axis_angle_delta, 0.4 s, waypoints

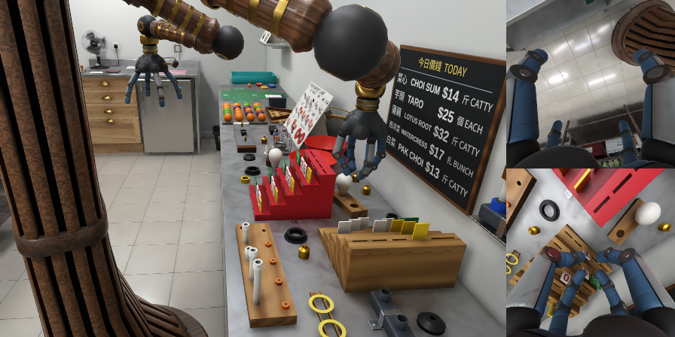R 648 -341 201, -1 1 -100, 92 -38 -1, 36, tips 0 -28 178, 27 0 179, 0 28 179, -28 0 179. L 299 502 278, 0 0 -100, 0 -100 0, 195, tips 0 110 179, 110 0 179, 0 -110 179, -110 0 179. Base. Camera -86 -1006 602, 46 79 -39, 87 -50 2

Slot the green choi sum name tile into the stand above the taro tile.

right position: 5.4 -9.8 -2.8; rotation: -0.03 0.00 -1.00 33.5; gripper: 3.6; thumb: 0.0 -0.1 0.0; index: 0.0 0.0 0.0; middle: 0.0 0.0 0.0; ring: 0.0 0.0 0.0
left position: 0.0 0.0 0.0; rotation: -0.79 -0.60 0.12 0.1
